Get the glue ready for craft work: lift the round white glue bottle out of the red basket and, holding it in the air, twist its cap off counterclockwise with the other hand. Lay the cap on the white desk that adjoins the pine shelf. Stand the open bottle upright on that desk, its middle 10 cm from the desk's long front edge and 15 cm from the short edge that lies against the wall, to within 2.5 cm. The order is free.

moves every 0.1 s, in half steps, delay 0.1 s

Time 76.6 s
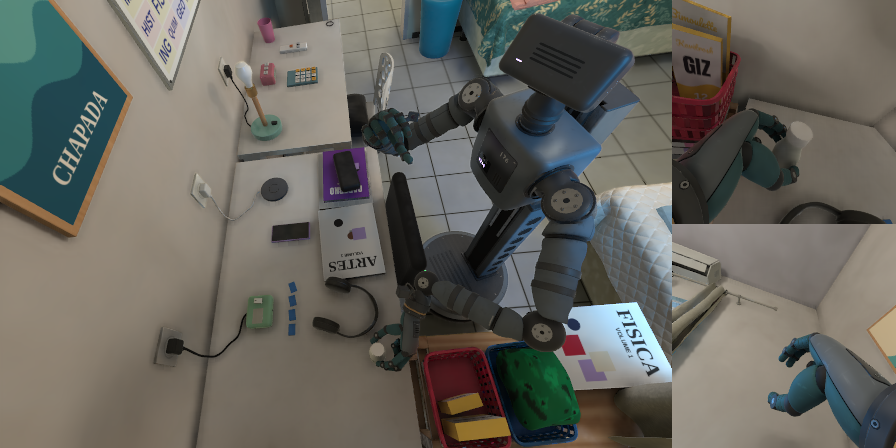C560 R519617357530485406478403508049t515515624i523579625m506578625r490540566l479539560e529698436 L500722278421556477472500596041t515482624i524427625m506425626r490460566l479461559e586681282

Lt500501500i500505500
Lt501488498i499506499m500507498r500500499l500500499
Lt502474494i498512497m500513496r500500497l500500498
Lt502476494i498509497m500511496l501500497
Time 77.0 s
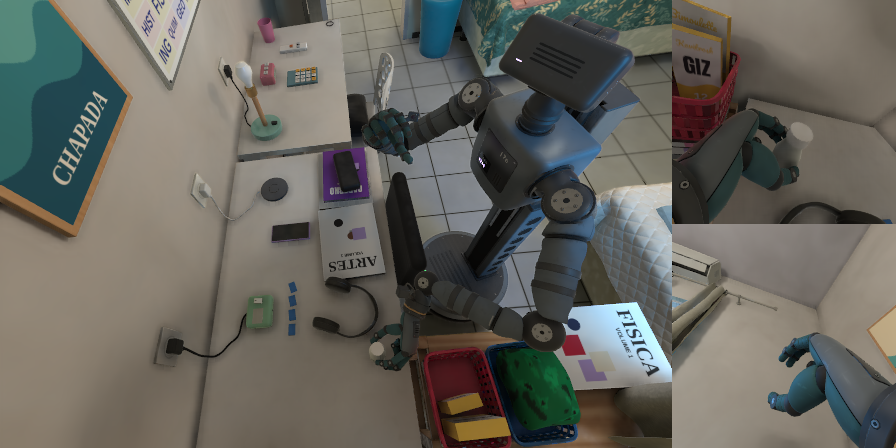C560 R519617357530485406478403508049t515515624i523579625m506578625r490540566l479539560e529698436 L500722278421556477472500596037t515481624i524430626m506427625r490460565l479461559e586681282

R502500504500500503500 L502496501t502476494i499510497m500511496r500500497
R500504503502502504500 L502488501t502476493i499511497m499512496r500500497l501499497
R499508504504502508500 L502478501t502477494i499512497r500500497e503502500
R498518506508502513500 L501460506497502500500i498512497r500500497l500500498e507506500
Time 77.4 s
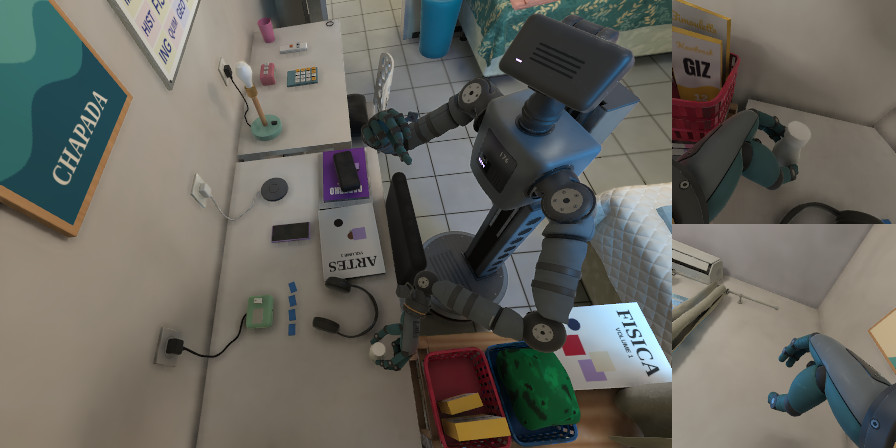C560 R519618357530487405480402507049t515515624i523579625m506578625r490540566l479539560e529698436 L500721278421556477472500596035t515478624i524430625m506427625r490460561l479461556e586681281

R496528509511504518500 L502446511r500500497l500500498e507508500
R492538511518506523500 L502442524492506501500t502473492i498514496m500514495l500500498e502512504
R487542511521508525500 L502448541484512501500t503470490i498516495m500516494r500499498l500499498e496516509
R486544509521508525500 L498458563477516501500t503466488i498517495m500518494e487526518
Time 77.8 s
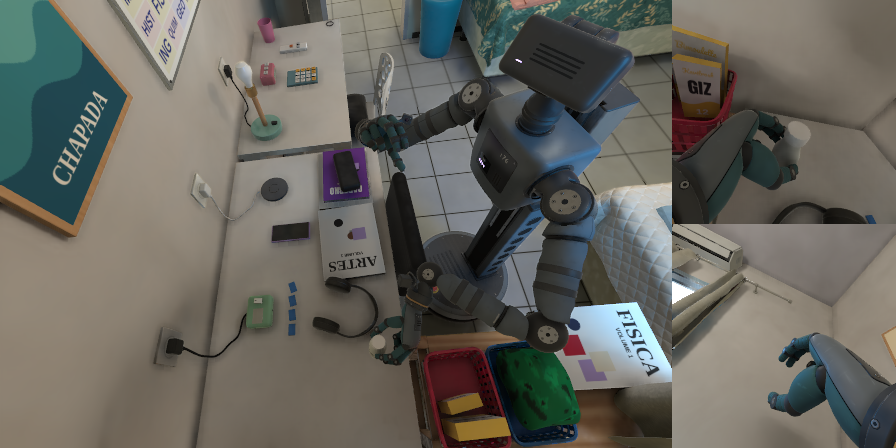C560 R517625358527502404495400497049t515515624i523579625m506578625r490540566l479539560e529697439 L500710282420555477475504597035t515478624i524430625m506427625r491460558l479460553e587682281

R484548508525508523500 L500468582473520503500r499499498l500499499e478528523
R482548511526510522500 L500476594472522501500r499499499l500499499e476540532
R479548512526510519500 L499480599472522501500e477554545
R479550512527510517500 L498486603472520501500e477560555
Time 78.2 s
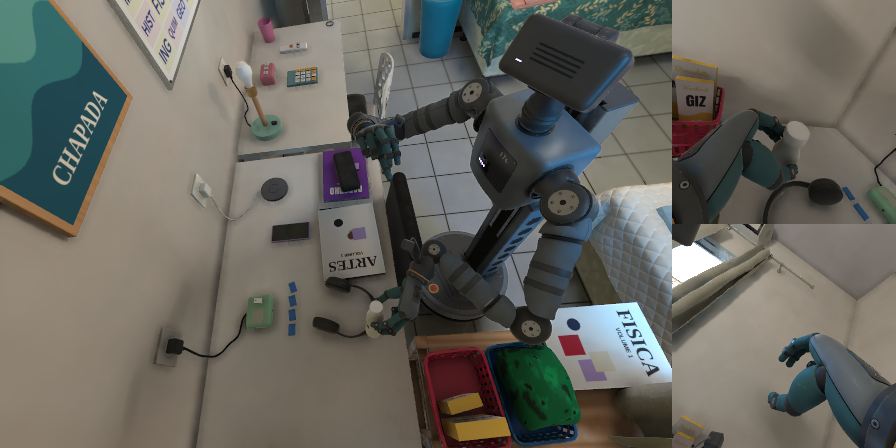C560 R512637360518523405511403478049t515515624i523579625m506578625r490540566l479539560e528694447 L499703300416550479490524597034t515478624i524430625m506427625r490459557l478459552e584689286

R479552512530510517500 L500490604473520503500r500498499l500499499e479560562
R477552511531510515500 L499492606476518502500e485560568
R480552507531510513500 L500494604477518501500e488558573
R483554500530510510500 L499498596479516502500e495550571
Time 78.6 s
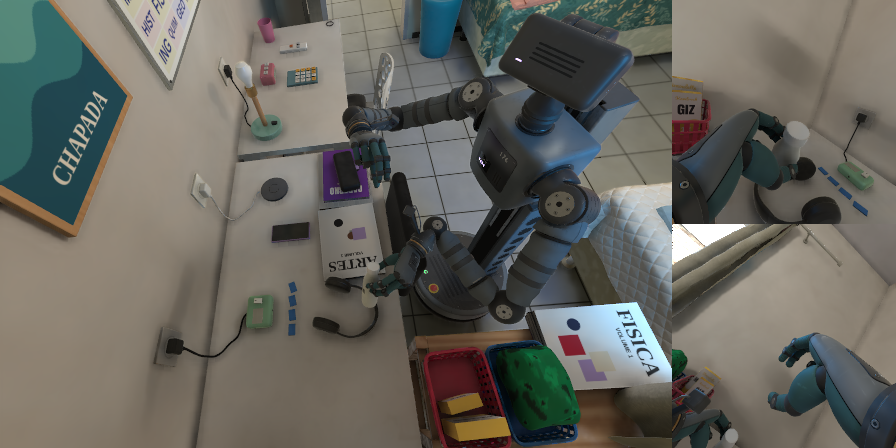C560 R506649362507546411520412456049t515515624i523579625m506578625r490540566l479539560e528689454 L499701323413546482503542591034t515478624i524430625m506427625r490457556l478458551e580702300

R487558488531510508500 L500500584482514501500e499540566
R492558477531512508500 L501500560487510501500e503528550
R495558469531512508500 L501500536493506502500
R498558466532512507500 L503498517
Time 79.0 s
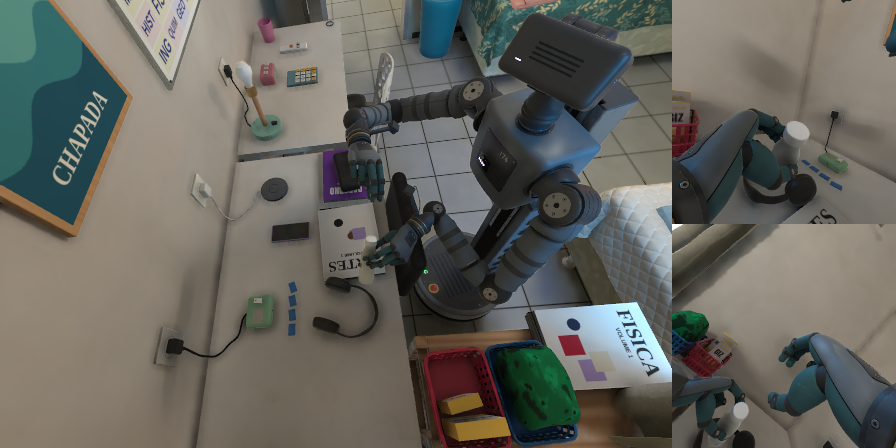C560 R503663360497566425520426435049t515515624i523579625m506578625r490540566l479539560e527684458 L498701339412544484511552585034t515478624i524430625m506427625r490457556l478458551e579711314

R498556469532512504500
R498550479529510504500
R498542489525510503500
R499530494517508500500
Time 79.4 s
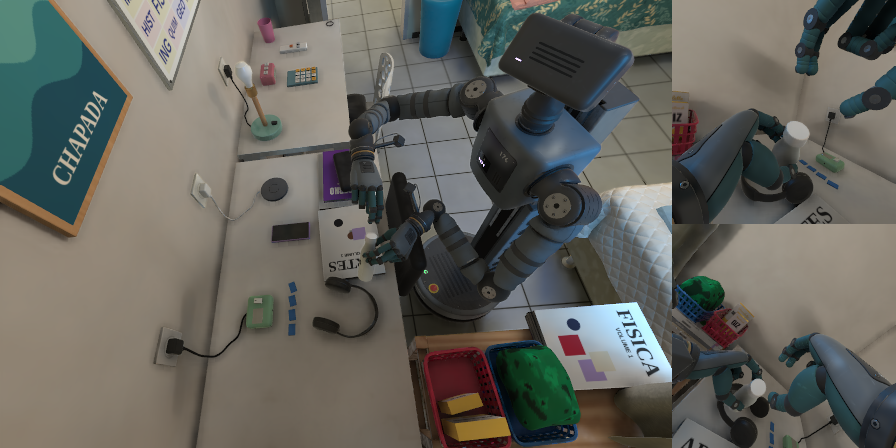C560 R501675355489581442517444419049t515515624i523579625m506578625r490540566l479539560e523679456 L498701341411543485511553584034t515478624i524430625m506427625r490457556l478458551e579712315

R498518499510504500500
hold
R502500501502500501500
R503498500
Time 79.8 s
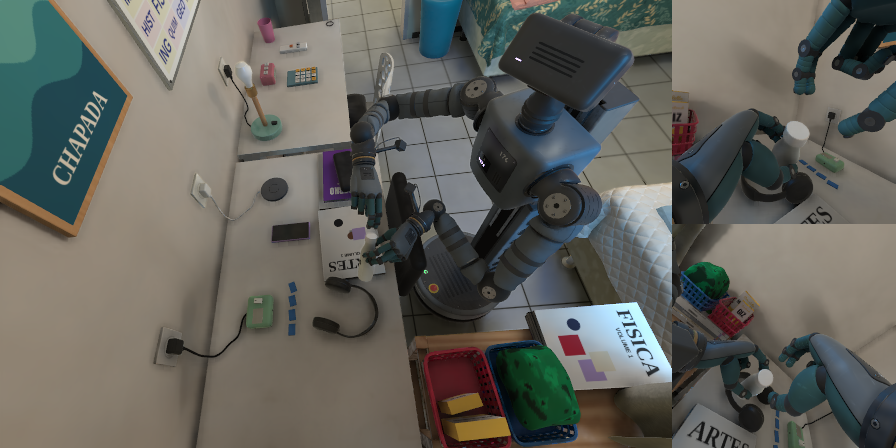C560 R500679355488585448514450415049t515515624i523579625m506578625r490540566l479539560e523678455 L498701341411543485511553584034t515478624i524430625m506427625r490457556l478458551e579712315

L503500500498500499500
hold
hold
hold
